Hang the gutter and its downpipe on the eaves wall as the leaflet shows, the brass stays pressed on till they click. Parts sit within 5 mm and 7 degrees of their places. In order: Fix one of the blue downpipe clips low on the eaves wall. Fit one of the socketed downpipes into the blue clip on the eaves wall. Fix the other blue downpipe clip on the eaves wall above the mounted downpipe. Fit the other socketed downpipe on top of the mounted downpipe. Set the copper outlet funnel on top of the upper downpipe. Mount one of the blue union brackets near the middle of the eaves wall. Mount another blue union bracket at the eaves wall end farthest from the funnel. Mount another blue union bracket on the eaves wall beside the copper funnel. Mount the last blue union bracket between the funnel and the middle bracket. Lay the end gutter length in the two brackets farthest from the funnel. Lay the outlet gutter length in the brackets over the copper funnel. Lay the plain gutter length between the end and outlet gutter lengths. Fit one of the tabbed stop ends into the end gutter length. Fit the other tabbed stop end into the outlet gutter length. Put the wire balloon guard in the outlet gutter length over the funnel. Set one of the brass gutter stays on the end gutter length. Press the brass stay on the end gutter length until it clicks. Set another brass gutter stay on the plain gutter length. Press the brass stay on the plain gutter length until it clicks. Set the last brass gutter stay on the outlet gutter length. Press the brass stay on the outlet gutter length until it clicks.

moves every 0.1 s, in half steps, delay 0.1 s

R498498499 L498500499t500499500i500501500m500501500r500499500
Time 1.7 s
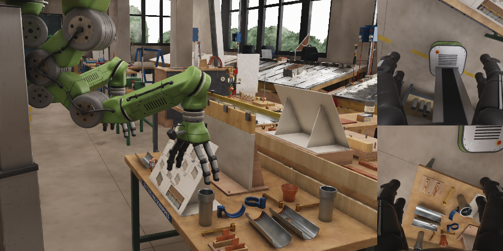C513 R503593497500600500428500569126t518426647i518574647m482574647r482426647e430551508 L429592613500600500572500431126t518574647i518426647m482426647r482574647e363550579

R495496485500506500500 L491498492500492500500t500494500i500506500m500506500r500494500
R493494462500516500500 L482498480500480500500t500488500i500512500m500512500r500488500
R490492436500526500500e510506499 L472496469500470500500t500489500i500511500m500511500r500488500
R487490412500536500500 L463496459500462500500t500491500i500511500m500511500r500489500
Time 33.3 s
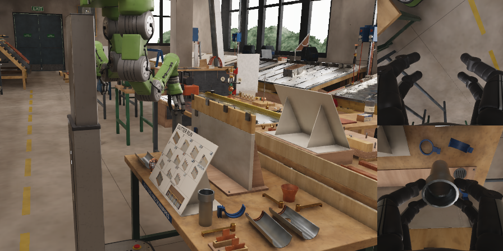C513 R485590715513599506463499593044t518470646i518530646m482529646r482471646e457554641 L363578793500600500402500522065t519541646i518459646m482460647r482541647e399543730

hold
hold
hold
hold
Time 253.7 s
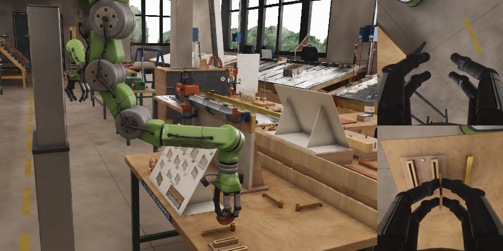C513 R531636522500600499465501594000t518495646i518507646m482506646r482494645e456565535 L357576715500600500403500523033t519524646i518475647m482476647r482524647e393536651

R492430573504514501500
R491430576504512501500
R491430576502512501500
R490430574503512503500
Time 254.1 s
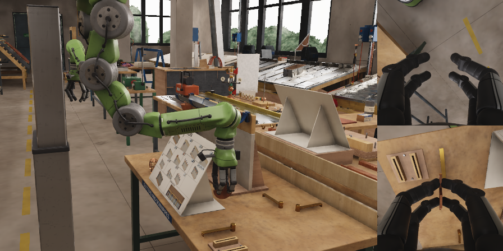C513 R530621538501600502474499597000t518495646i518507646m482506646r482494645e453563537 L357576715500600500403500523033t519524646i518475647m482476647r482524647e393536651

R490430574503512503500
R489430574501510504500
R489428576499508504500
R489428576
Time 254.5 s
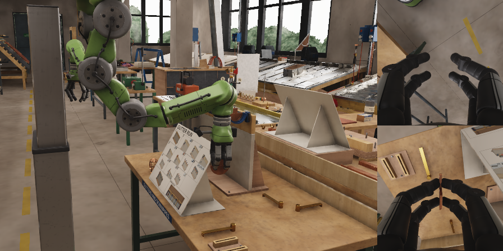C513 R528605555500600502483498598000t518495646i518507646m482506646r482494645e455560539 L357576715500600500403500523033t519524646i518475647m482476647r482524647e393536651

R491428576
R495428574501492504500
R499430573501486504500
R496438578501482502500
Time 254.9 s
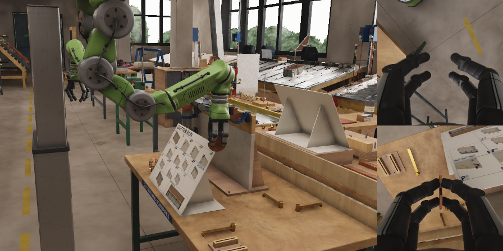C513 R526589572498600501482498598000t518495646i518507646m482506646r482494645e460552544 L357576715500600500403500523033t519524646i518475647m482476647r482524647e393536651

R489448584502478499500
R482462587501480498500
R477474584501484498500t500535474i500453457
R478484567503488497500
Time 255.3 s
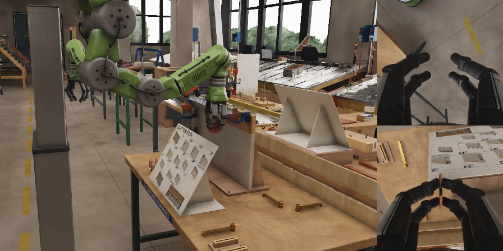C513 R525578591498600501468499595000t518495646i518507646m482506646r482494645e465543552 L357576715500600500403500523033t519524646i518475647m482476647r482524647e393536651

R484490546503490497500
R492494521
R497498503
hold
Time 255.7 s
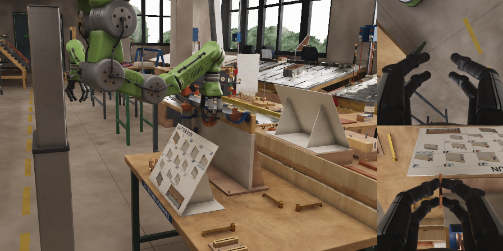C513 R521576602500600501461499592000t519495646i518507646m482506646r482494645e466541556 L357576715500600500403500523033t519524646i518475647m482476647r482524647e393536651

hold
hold
hold
B500502500
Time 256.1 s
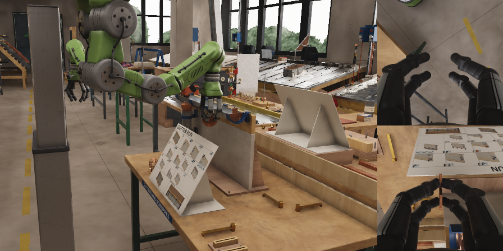C513 R521576602499600502461498592000t519495646i518507646m482506646r482494645e466542556 L357576715500600500403500523033t519524646i518475647m482476647r482524647e393536651

B500507500
B500514500
B500521501
B500527501
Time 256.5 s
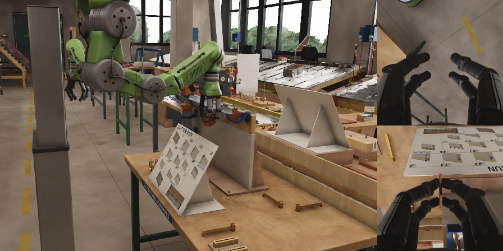C513 R520576605499600502461498592000t519495646i518507646m482506646r482494645e465542559 L356576718499600500403499523033t519524646i518475647m482476647r482524647e392536654

B500534501
B500540501
B500544501
B500548502
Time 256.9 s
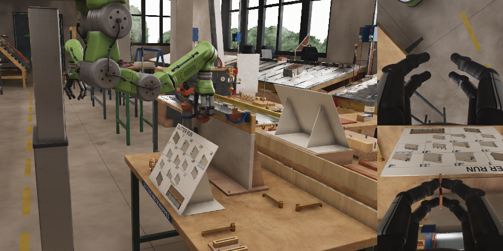C513 R514576621499600502461498592000t519495646i518507646m482506646r482494645e460542572 L350576733500600500403500522033t519524646i518475647m482476647r482524647e386536667

B500552502
Ri500453456m500452458r500545459 B500556502
B500558501
B500559501
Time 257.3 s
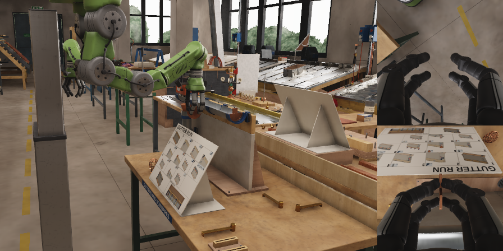C513 R505576643499600502461498592000t519495646i518507646m482506646r482494645e451542594 L340576755500600500402500522033t519524646i518475647m482476647r482524647e377536688

B500559502
B500559502
B500557502
B500555501
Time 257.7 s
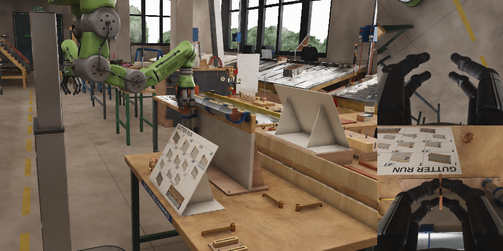C513 R495576668500600501460498592000t519495646i518507646m482506646r482494645e441542618 L329576779500600499402500521033t519524646i518475647m482476647r482524647e367536712

B500553501
B500549502
B500544502
B500539501
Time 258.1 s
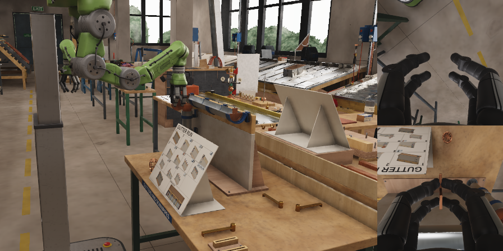C513 R486576690500600501460499591000t519495646i518507646m482506646r482494645e432542640 L320576800500600499402500521033t519524646i518475647m482476647r482524647e357536733

B500533501
B500527501
B500520501
B500513500
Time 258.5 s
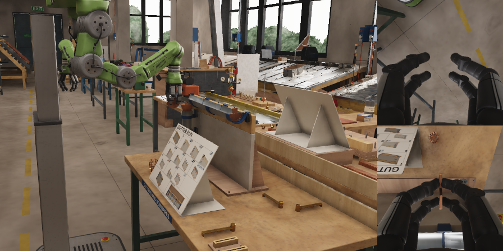C513 R481576703500600501459498591000t519495646i518507646m482506646r482494645e427542654 L314576812500600499402500521033t519524646i518475647m482476647r482524647e351536747

B500506500
hold
hold
R505486515
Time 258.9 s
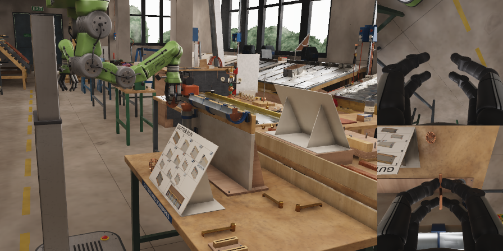C513 R480576705499600502459498591000t519495646i518507646m482506646r482494645e425542657 L313576814500600500402500520033t519524646i518475647m482476647r482524647e350536750

R510470541499502498500e517466530 Le499502502
R518458561499504496500
R525454572498506494500
R528454575501506496500
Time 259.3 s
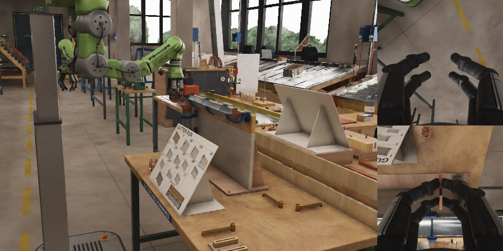C513 R483569714501600501461500592000t519495646i518507646m482506646r482494645e429536663 L313576814500600500402500520033t519524646i518475647m482476647r482524647e350536750

R529458577501504496500
R526468582
R521476586502498499500
R514484590502496501500
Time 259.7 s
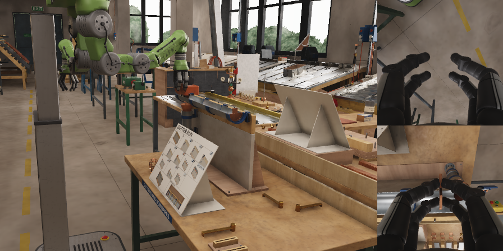C513 R490562733503600500463501593000t519495646i518507646m482506646r482494645e439527678 L313576814500600500402500520033t519524646i518475647m482476647r482524647e350536750

R509490593503496503500
R506496590503496503500
R505502582505496503500
R504514562
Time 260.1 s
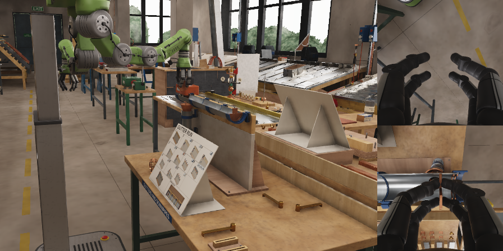C513 R492560753500600500460500592000t519495646i518507646m482506646r482494645e446520693 L313576814500600500402500520033t519524646i518475647m482476647r482524647e350536750

R501526539
R501534516
R500534500
R499524496i500452455
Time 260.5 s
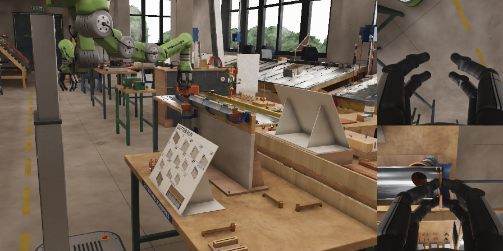C513 R493566761499600501460499592000t519495646i518507646m482506646r482494645e448516699 L313576814500600500402500520033t519524646i518475647m482476647r482524647e350536750

hold
hold
hold
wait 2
R498498492
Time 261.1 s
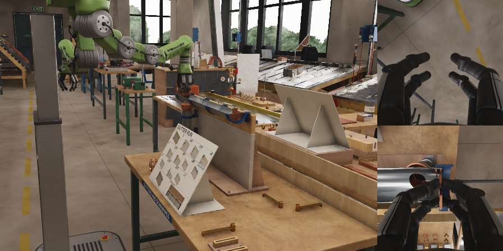C513 R493568761500600502460498592000t519495646i518507646m482506646r482494645e448518699 L313576814500600500402500520033t519524646i518475647m482476647r482524647e350536750

hold
hold
R499496496
hold
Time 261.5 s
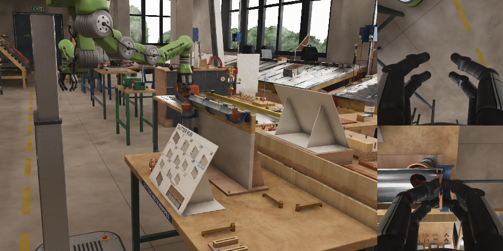C513 R493568761500600502460498592000t519495646i518507646m482506646r482494645e447519699 L313576814500600500402500520033t519524646i518475647m482476647r482524647e350536750

R499498496501498502500
R499502496
R499506496501498502500
R498510494
R498510494
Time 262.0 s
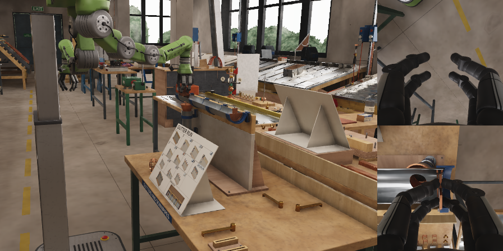C513 R493569761498600502459498591000t519495646i518507646m482506646r482494645e448518699 L313576814500600500402500520033t519524646i518475647m482476647r482524647e350536750

R499510496
R499508496
R497510497t499534475m500453459
R497510497
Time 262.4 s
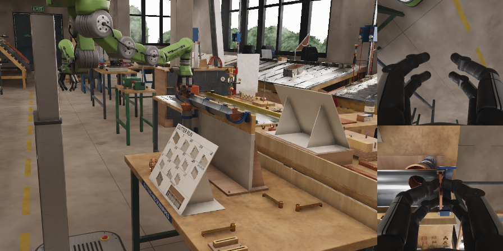C513 R493572761498600502459498591000t519495646i518507646m482506646r482494645e448519698 L313576814500600500402500520033t519524646i518475647m482476647r482524647e350536750

R499508496
R499508496
R499508496
R499504496
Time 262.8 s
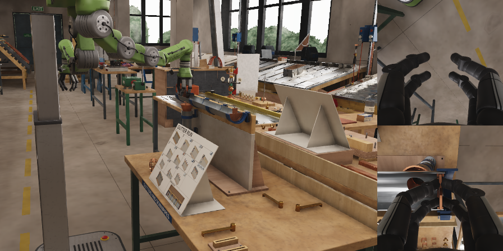C513 R493574761498600502459498591000t518495646i518507646m482506646r482494645e448521698 L313576814500600500402500520033t519524646i518475647m482476647r482524647e350536750

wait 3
Rt500526484i500462471m500463474r500536474
R499500496t500508497i500487494m500488495r500512495
Rt500499500i500500501m500500501r500499500
R497498497t500499500i500501500m500501500
Rt500499499i500501499m500501499r500499499
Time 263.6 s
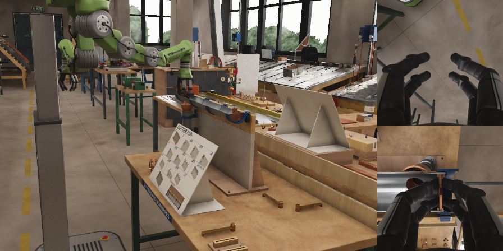C513 R493575761498600502459497591000t518493647i518508646m482508647r482492646e448521698 L313576814500600500402500520033t519524646i518475647m482476647r482524647e350536750

R499494496t500499499i500502499m500502499r500499499
R499472496t500494499i500506499m500507499r500494500
R499450496t500486500i500513500m500514500r500486501
R493440492500496500500t500483501i500516501m500517500r500483501
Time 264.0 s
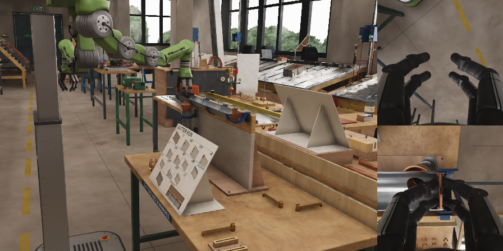C513 R493573761498600502459497591006t518490646i518511646m482511646r482489645e448520698 L313576814500600500402500521033t519524646i518475647m482476647r482524647e350536750

R484442482500488500500t500483501i500517501m500517501r500482501
R469462467500476500500r500489500
R457486452500462500500r500494500
R444510437500450500500t500498500m500503500
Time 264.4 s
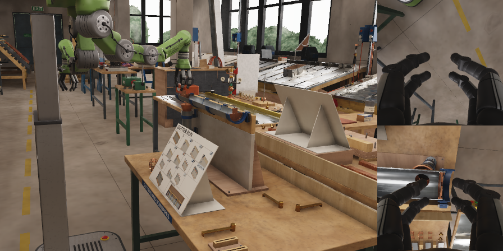C513 R490561757498600502450497587044t518470647i518529647m482529647r482470647e446520696 L313576814500600500402500520033t519524646i518475647m482476647r482524647e350536750

R435526427500442500500r500499500
R438540423498436501500
R448552422498430499500
R458566423498428501500
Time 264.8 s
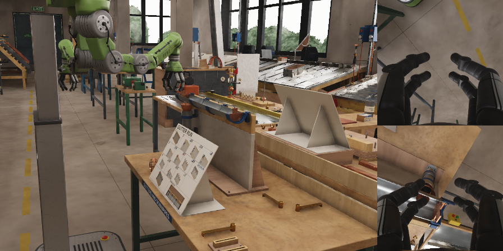C513 R477566743498600503419497559048t518468647i518532647m482532647r482468646e435530683 L313576814500600500402500520033t519524646i518475647m482476647r482524647e350536750

R469576424498428501500
R476580426500430500500
R480580427500430500500
R481578428499432498500
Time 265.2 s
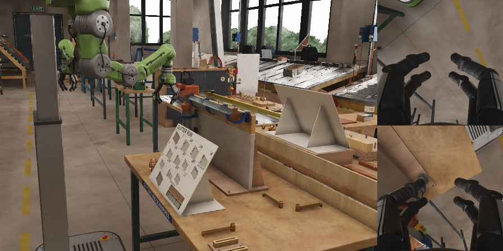C513 R470582727498600502400498509048t518468647i518532647m482532647r482468646e425541668 L313576814500600500402500521033t519524646i518475647m482476647r482524647e350536750

R480578427499432498500
R480578427500430500500
R480578427500430500500
R480580427499430498500
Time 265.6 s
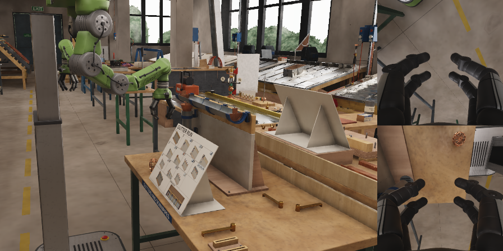C513 R465599712498600501410499457048t518468647i518532647m482532647r482468646e416550654 L313576814500600500402500521033t519524646i518475647m482476647r482524647e350536750

R481580428499430498500
R482580430499430498500
R480580431501428498500
R479578437502430499500
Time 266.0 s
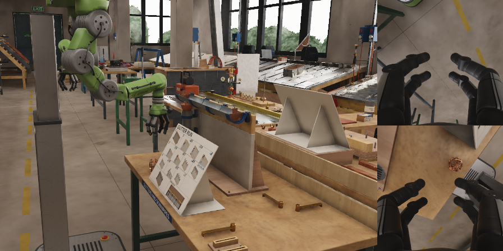C513 R461617696499600500445499417048t518468647i518532647m482532647r482468646e407555643 L313576814500600500402500520033t519524646i518475647m482476647r482524647e350536751

R484574446500438500500
R492564465499460498500
R495552483499484498500
R498530494
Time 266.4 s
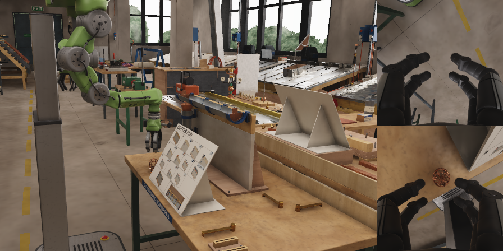C513 R457633686499600500485500401048t518468647i518532647m482532647r482468646e400558637 L313576814500600500402500520033t519524646i518475647m482476647r482524647e350536751

hold
hold
hold
hold
hold
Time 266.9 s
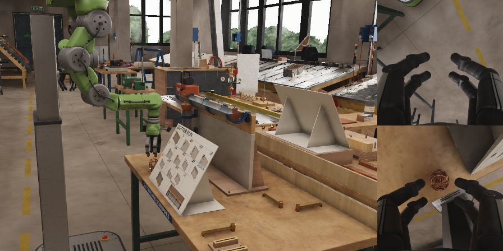C513 R457637685500600500487500401048t518468647i518532647m482532647r482468646e400559636 L313576814500600500402500520033t519524646i518475647m482476647r482524647e350536751

R502500499
R502500501
hold
hold
hold
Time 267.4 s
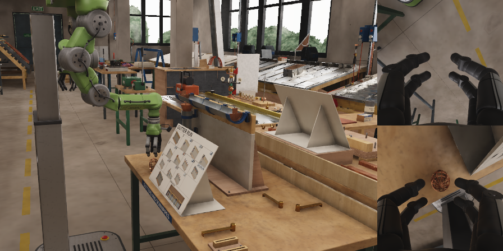C513 R458637685500600500487500401048t518468647i518532647m482532647r482468646e400559637 L313576814500600500402500520033t519524646i518475647m482476647r482524647e350536750

R499524496502498499500
R499548496
R499552498
R499544498
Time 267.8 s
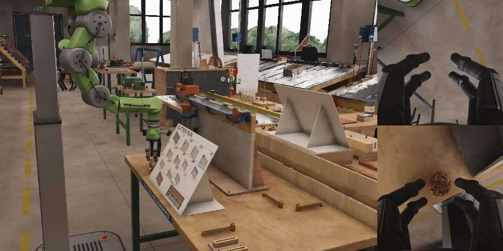C513 R457644685500600500487500401048t518468647i518532647m482532647r482468646e401560637 L313576814500600500402500520033t519524646i518475647m482476647r482524647e350536751

R499526498
hold
hold
hold
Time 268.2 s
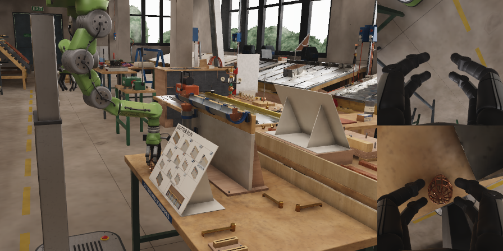C513 R457648685500600500487500401048t518468647i518532647m482532647r482468646e402561638 L313576814500600500402500520033t519524646i518475647m482476647r482524647e350536751

Rt500506500i500494500m500494500r500505500
Rt500512500i500489500m500488500r500511500
Rt500512500i500488500m500487500r500512500
Rt500502499i500497499m500496499r500503499
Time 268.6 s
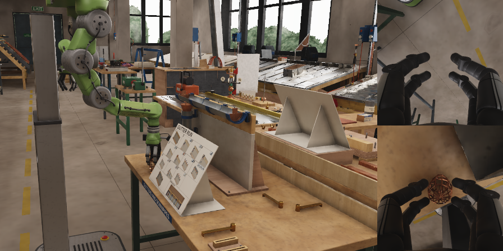C513 R457648685500600500487500401033t518476647i518525647m482525647r482475647e402561638 L313576814500600500402500520033t519524646i518475647m482476647r482524647e350536750

Rt500505498i500492498m500492497r500507498
Rt500509497i500488496m500488496r500511496
hold
Rt500507498i500492498m500492498r500508498
hold
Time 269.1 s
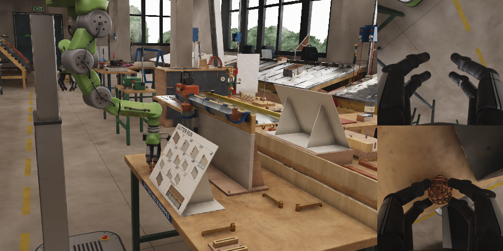C513 R457648685500600500487500401025t518479646i518521646m482520646r482480645e402561638 L313576814500600500402500520033t519524646i518475647m482476647r482524647e350536751

hold
R499492498i500491497
R499474498
R500462500
R499462498
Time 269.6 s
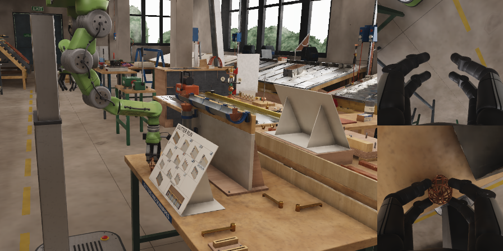C513 R457646685500600501487501401026t518479646i518521646m482521646r482480646e401561637 L313576814500600500402500520033t519524646i518475647m482476647r482524647e350536751

R499472498
R499488498
hold
hold
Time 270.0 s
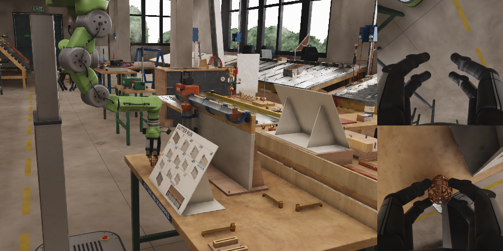C513 R457640685500600501487501401026t518479646i518521646m482521646r482480646e400560636 L313576814500600500402500520033t519524646i518475647m482476647r482524647e350536751

R499500498
R501488504500502500500
R506466513500508500500
R513446530500516500500
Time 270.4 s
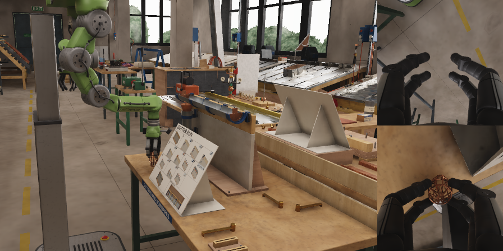C513 R457639686500600500487500401026t518479646i518521646m482521646r482480646e400559637 L313576814500600500402500520033t519524646i518475647m482476647r482524647e350536751

R519432551501526502500
R523424564501530502500
R525420570501528502500
R526420567501524502500
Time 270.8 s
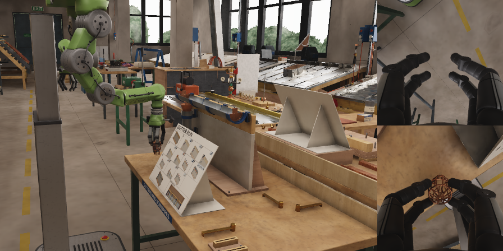C513 R461625696500600501470501405026t518479646i518521646m482521646r482480646e406557642 L313576814500600500402500520033t519524646i518475647m482476647r482524647e350536750

R526418565501520504500
R523414564501516504500
R521414563501514502500
R521412563501512502500
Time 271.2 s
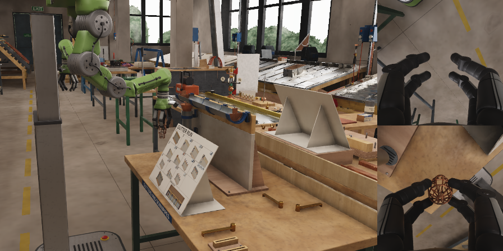C513 R467607711498600501455500411026t518479646i518521646m482521646r482480646e416551654 L313576814500600500402500521033t519524646i518475647m482476647r482524647e350536750

R520412561501512502500
R519410559501512502500
R517408558501510502500
R514406554498510501500
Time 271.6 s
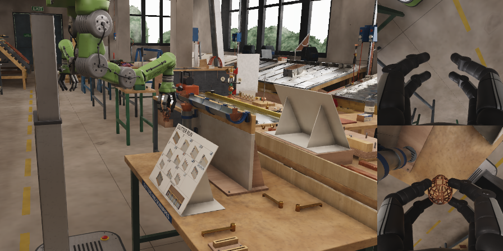C513 R472588725497600502447500415026t518479646i518521646m482521646r482480646e425541666 L313576814500600500402500520033t519524646i518475647m482476647r482524647e350536750

R513406552498512499500
R515406552499514498500
R520410546499518498500
R533422542499526496500
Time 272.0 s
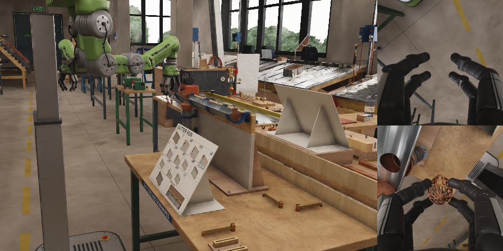C513 R475567738497600500439498421026t518479646i518521646m482521646r482480646e432526678 L313576814500600500402500520033t519524646i518475647m482476647r482524647e350536750

R549442538499536496500
R563466531501544496500i500490497r500509497e542442538 Le501502502
R578488523501550496500t500508497i500489496m500491497r500510496
R572510516503546497500t500509497i500487495m500489496r500512496
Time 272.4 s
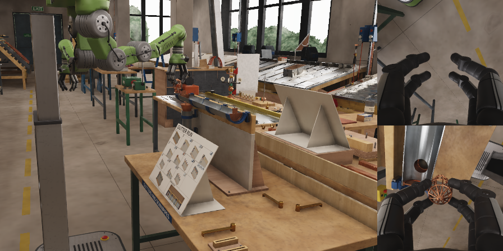C513 R486554747499600499421499439025t518479646i518521646m482521646r482480646e441512688 L313576814500600500402500520033t519524646i518475647m482476647r482524647e350537750

R549530511503532497500i500486495m500488496
R526542503503518497500
R508550498
R499540496t500507498i501489497m501491498r501510497
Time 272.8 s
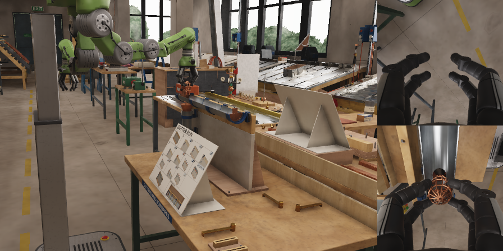C513 R498560750500600499408500461025t519480646i518520646m482520646r482480645e448512692 L313576814500600500402500521033t519524646i518475647m482476647r482524647e350537750

R499518496t500506498i501491497m501493498r501507497
hold
Ri501491497m501493498r501507498
Ri501491497m501493498r501508498
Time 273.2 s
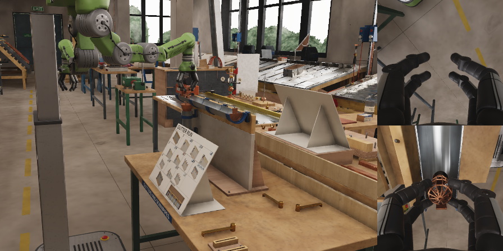C513 R498565750501600500408501461025t519480646i518520646m482521646r482480645e448516692 L313576814500600500402500520033t519524646i518475647m482476647r482524647e350537750

hold
R497498497
R496498495
hold
